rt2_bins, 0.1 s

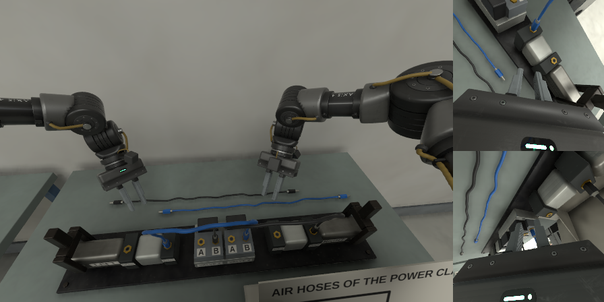R 454 -99 132, -60 19 -78, -51 -84 19, 24. L 387 288 134, -48 -38 -79, -77 61 17, 24. Base. Camera 131 7 617, 72 6 -70, 8 -100 0

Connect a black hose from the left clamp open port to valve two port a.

0 137 119 126 114 113 119 200 134 140 126 145 121 138 200 128 128 128
